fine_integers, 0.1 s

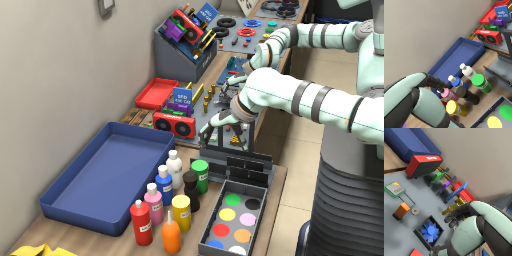R 515 -40 79, 1 0 -100, 100 1 1, 47, tips 13 9 105, 18 69 105, 3 69 105. L 425 408 233, -6 0 -100, -100 -1 6, 81, tips 13 10 103, 18 -89 104, 3 -90 105. Base. Camera 216 1151 841, 30 -76 -58, -94 -34 -4
51547,-3973,7874,22079,22231,54,4684,1257,946,10460,1773,6872,10510,341,6909,10522,42496,40772,23348,21970,-21849,-647,8060,1270,1031,10332,1784,-8903,10426,340,-8952,10525,0,0,0

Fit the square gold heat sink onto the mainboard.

49913,1076,8005,22099,22271,76,4681,1263,945,10461,1767,6849,10490,275,6922,10514,42496,40786,23325,21968,-21853,-644,8060,1269,1031,10332,1784,-8902,10426,340,-8952,10525,4,-6,-1
